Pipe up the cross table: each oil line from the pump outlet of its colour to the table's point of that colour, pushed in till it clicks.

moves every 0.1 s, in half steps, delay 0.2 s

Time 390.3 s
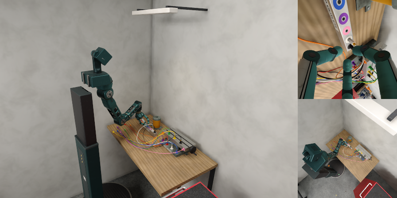C522 R497747676558581491576443468023t500480653i518510653m483510653e437712626

R442514487530514538500
R442508484528514539500
R442504482528512542500
R443504479528512542500
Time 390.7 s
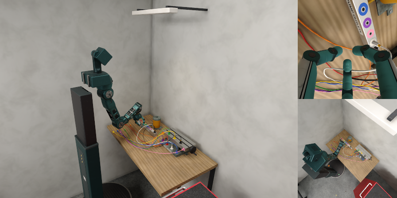C522 R484750674534594506583474450023t500480653i518510653m483510653e434715617

R444504477525512542500
R443502479525512542500
R440500478525512542500
R439500477525512542500
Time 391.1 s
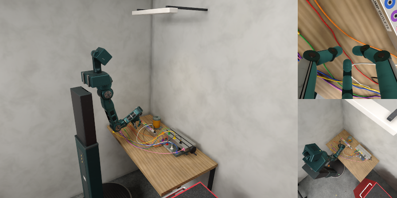C522 R471751670505597523580510441023t500480653i518510653m483510653e429717609

R438500480525512542500
R438502480526512540500
R437506481526512543500
R435510482525512542500
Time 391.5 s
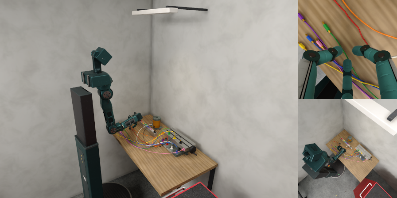C522 R457750666480589542566544439023t500480653i518510653m483510653e420718602

R431526490524510540500
R432542497521510537500
R451546505513506523500
R473542511505502509500
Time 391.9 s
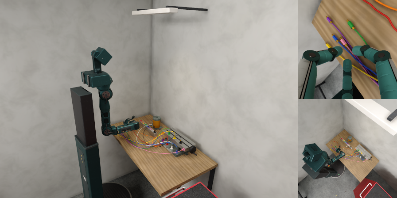C522 R442754663460570559544571445023t500480653i518510653m483510653e410718598

R490528510
hold
hold
hold
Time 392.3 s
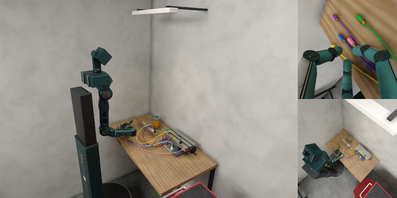C522 R437761665456564563537577447023t500480653i518510653m483510653e409718598

R493504513500504500500
R485512527500506500500
R482518532500508500500
R485520530502510499500
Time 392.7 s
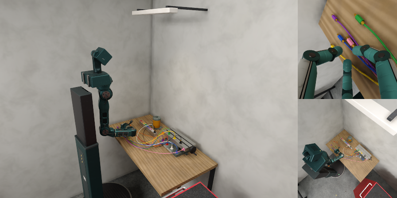C522 R436762667457564563536576447023t500480653i518510653m483510653e408718597

R487524525502510499500
R490528520500508500500
R494524512
R498516504500502500500
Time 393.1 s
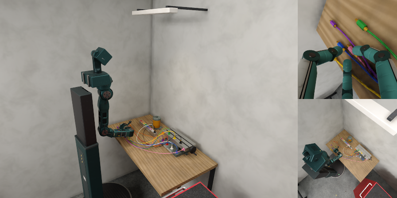C522 R433767673461564566533576445023t500480653i518510653m483510653e407718596

R501510502
hold
hold
R500506500t500503500i497499500m502499500
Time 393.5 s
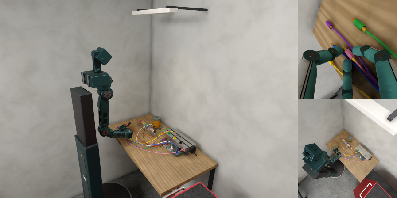C522 R432770674462564566532577444022t500480653i517510653m484510652e408718596

R500510500t500506500i496497500m504498500
Ri496498500
R501508502t500506500i496498501m503498501
Rt500505500i496498501m498501501
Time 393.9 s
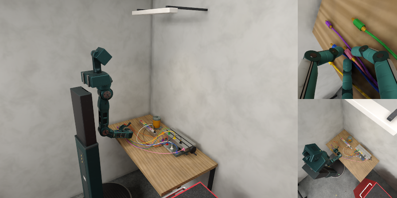C522 R432770674462564567532577444014t500484653i513508652m487508652e408718596

Rt500505498i494497497m505497498
Rt500517491i479488486m521488487
Rt500526483i467481473m533481475
Rt500524483i465480469m535480470
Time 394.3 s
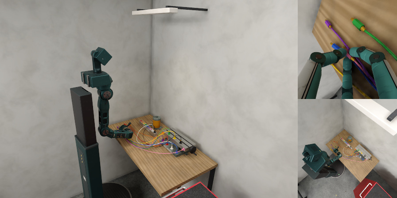C522 R432770674462564567532577444007t500491652i511507653m488507652e408718596

Rt500516488i468482473m532482474
Rt500512492i473484479m527484480
Rt500511493i474485480m526485481
Rt500511492i473484479m527484480
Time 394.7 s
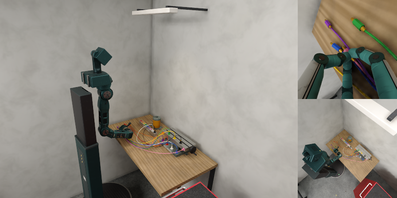C522 R432770674462564567532577444000t500500647i510506652m490506651e408718596

R500504500t500512491i472484477m528484478
R500502500t500513490i471483476m529483477
R500498500t500514490i470483475m530483476
R500492500i469482474m530482475
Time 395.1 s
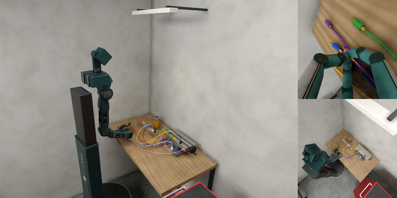C522 R432770674462564567532577444000t500500647i510506652m490506651e408718596

R500484500t500515489i469482473m531482474
R500476500i468482472m532482473
R498476501t500516488i467481471m532481472
R498486501i467481470m533481471
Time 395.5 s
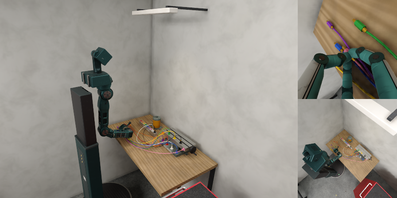C522 R432767674462565566532576444000t500501647i509505651m490506651e407718595

Rt500517487i466480469m534481470
Rt500517486i465480468m534480469
Rt500518486i465480467m535480468
Ri464479466m536479467
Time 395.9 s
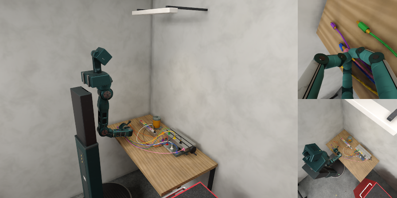C522 R432765674462565566532576444000t500501646i509505651m490506651e406718595

R500510500t500519485i463479465m536479466
R500522500t500519484i463479463m537479464
R500524500t500520483i462478462m538478463
R500518500i462478461m538478462
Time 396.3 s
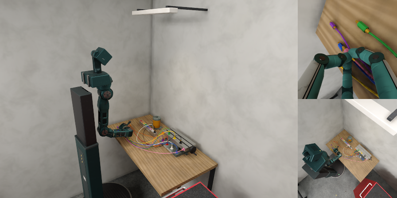C522 R432768674462564566532576444000t500501646i509505651m490506651e407718595

R502510499t500521483i461478460m539478461
R502506499t500521482i461477459m539477460
R500504500t500522481i460477457m540477458
Rm540477457
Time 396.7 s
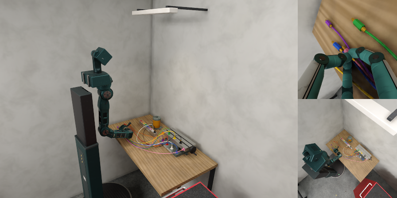C522 R432770674462564567532577444000t500502646i509505651m490506651e408718596

Rt500523480i459476455m541477456
Rt500523479i459476454m541476455
hold
Rt500516487i465480467m534480468
R500502500t500497499i485492489m515492489
Rt500481506i504503500m496502500
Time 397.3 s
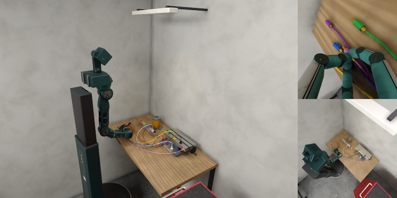C522 R432770674462564567532577444000t500502646i509505651m490506651e408718596

R500500500t500480506i508505501m492505501
Ri509505502m491505502
R500498500i508505502m492505502
R500496500t500498501i504502501m496502501
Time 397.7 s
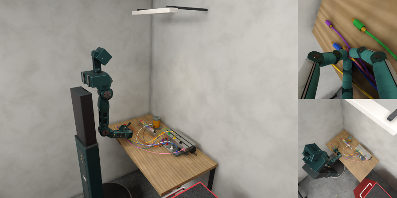C522 R432770674462565566532576444016t500484651i514508652m486508651e408718596

R500494500
R500494500
Ri499499500m501499500
hold
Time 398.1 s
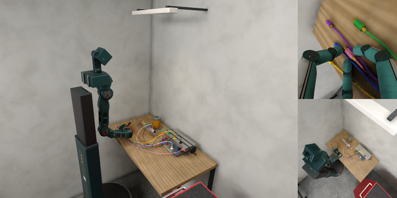C522 R432769674462565566532576444025t500480653i519511653m481511652e408718596

hold
R500470503
R499440511500496500500
R494422541500486500500
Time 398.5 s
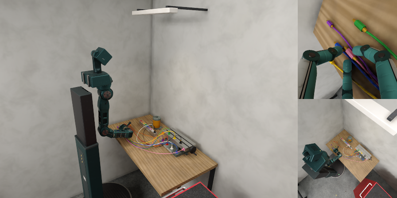C522 R432766674462565566532576444024t500480653i518510653m482510652e407718595

R487426568500478500500
R480468584501476502500
R471516583501480502500
R473540559500488500500
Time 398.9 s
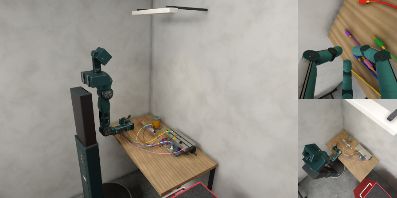C522 R429754686454565560539576449024t500480653i517510653m482510652e414718599

R481540530
R491526507
R497510500
hold
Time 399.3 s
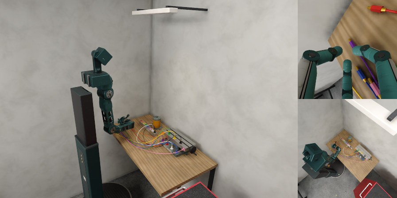C522 R425761695450565558542576451024t500480653i517510653m482510652e419718605

hold
hold
hold
R500500500
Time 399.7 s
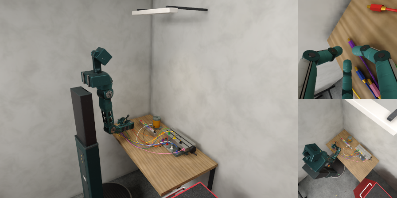C522 R425761695451565558542576451024t500480653i517510653m482510652e419718605

hold
hold
R491512515500502500500
R481524528500506500500
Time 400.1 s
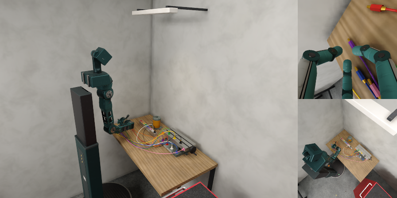C522 R425761695451565558542576451024t500480653i517510653m482510652e419718605

R477532528500508500500
R482536522500508500500
R490530513
R498518504
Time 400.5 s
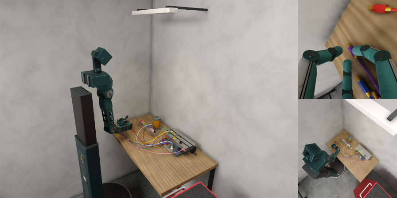C522 R421767700453565560540576449024t500480653i517510653m482510652e420718606

R501508502
R500504500501502502500
R497504500500516500500
R497504500500528500500
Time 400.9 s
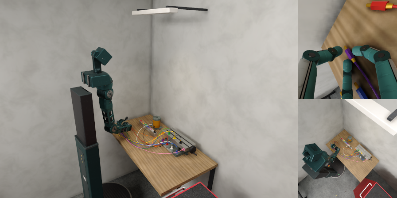C522 R421770701454564561539577449023t500480653i517510652m483510652e420718607

R498502497500522500500m500500501
hold
hold
Rm499501501
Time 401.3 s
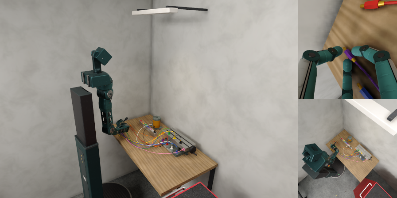C522 R420770701463564567532577444021t500480653i516509652m484509652e416718601

Rt500503499i499499500m502499500
R500504500t500505500i496498500m504498500
R500508500t500505500m504497500
Rt500504500i496498500m504498500
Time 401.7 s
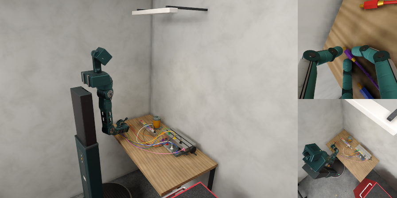C522 R421770701463564567531577444017t500483652i515509652m486508652e416718601

R500506500t500505500i501501500m499500500
Rt500504498i495497497m506497497
Rt500515491i480488487m521488486
Rt500526481i466480471m535480470
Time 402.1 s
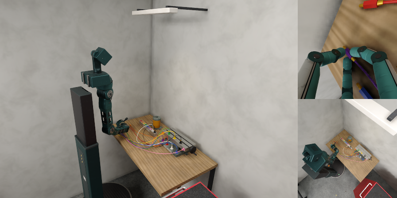C522 R421770701462564567531577444010t500489652i513507652m488507652e416718602

R500502500t500530475i459477457m541476455
Rt500522481m540477456
Rt500520483m539477457
hold
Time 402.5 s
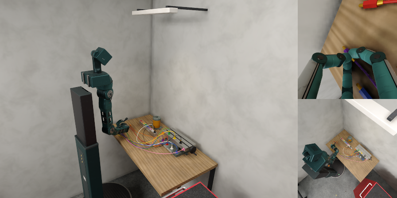C522 R421770701463564567532577444000t500501644i510506650m491505650e416718602

hold
R500498500
R500488500
R501462502499498498500
R507438502498496494500
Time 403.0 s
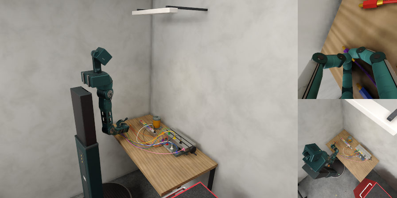C522 R421769701463564567532576444000t500501644i510506650m491505650e416718601

R528436501492490481500
R553448499489484466500
R570464499484480460500
R573478496480480458500
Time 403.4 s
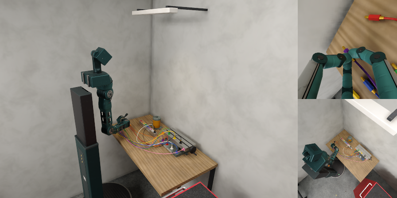C522 R426757701468572561546568443000t500501644i510506650m491505650e416718602

R575484495480480458500
R572486492480480458500
R574486491477480457500
R573488489477480457500
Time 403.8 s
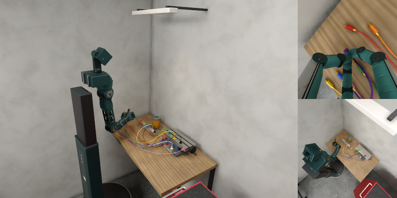C522 R443754699485588546572542444000t500501644i510506650m491505650e424717611

R572490492478480459500
R572490492476480460500
R572490492475480458500
R571488490477482457500
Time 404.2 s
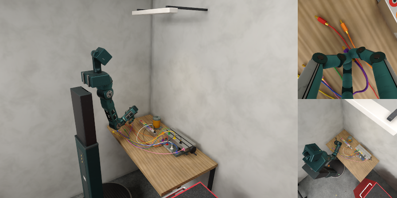C522 R459752696508595530587508452000t500501644i510506650m491505650e431715620

R571488487475482458500
R571488487475480458500
R573488489474480460500
R573488486475480461500
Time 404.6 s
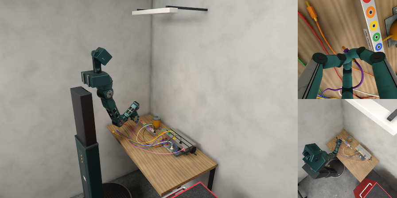C522 R475749694534593516590473466000t500501644i510506650m491505650e435712627

R575488485473480463500
R575494482472480461500
R575508482473480463500
R575524485476482466500m540477457
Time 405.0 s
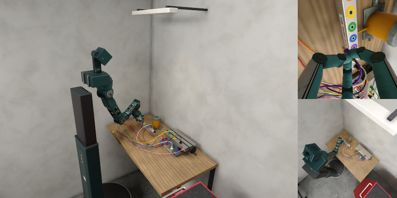C522 R492747690557582506582444488000t500501644i510506650m491505650e438709632

R555538490483490478500
R532542495493496491500
R513528497
hold
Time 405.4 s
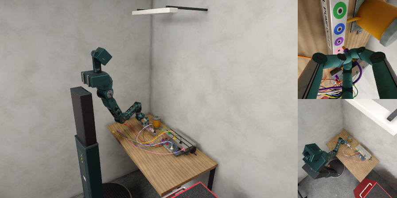C522 R504754688570572502572430503000t500501644i510506650m491505650e439708634

hold
hold
R500504500501500504500
R501508502501500507500
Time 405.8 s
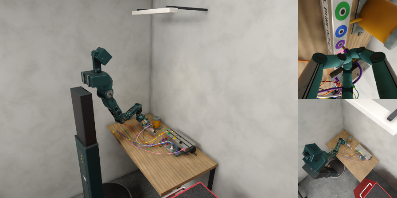C522 R505755688570571502571430502000t500501644i510506650m491505650e439708633

R501506502
R500506500
R499508498
R499508498
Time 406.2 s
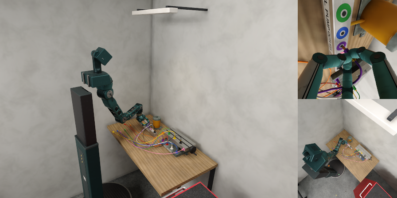C522 R505756688568574502574432502000t500501644i510506650m491505650e440708634

R500508500
R498510501
R498514501
R498518501
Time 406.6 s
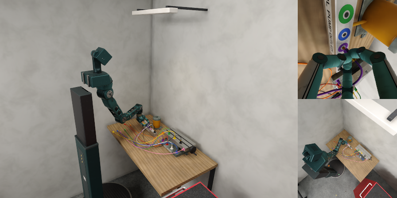C522 R505758688568573502573432502000t500501644i510506650m491505650e440708634

R500516500
hold
hold
R497506500t500516486i463479463m537478462
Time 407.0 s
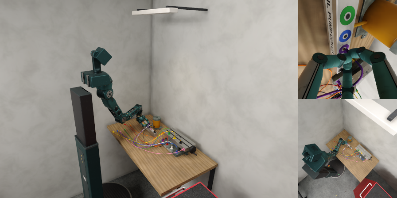C522 R505759688568573502573431502000t500501644i510506650m491505650e440708634

R497502500t500502497i478487483m522487482
R500502500t500484506i500500499m500500498
Rt500478508i509505502m491505502
Ri511506503m489506503
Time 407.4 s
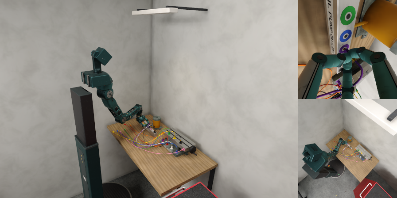C522 R505759688568573502573432502000t500497645i510506650m490506650e440708634

R500498500i511506503m489506503
R501492502i504502501m495503501
R503486500t500496502m499500500
R504484499t500498501i498499500m501499500
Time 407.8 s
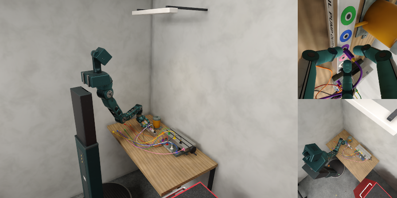C522 R505758688568574502574432502028t500480652i520512653m480512653e440708634

R504486499m502499500
R503490500t500501500
hold
hold
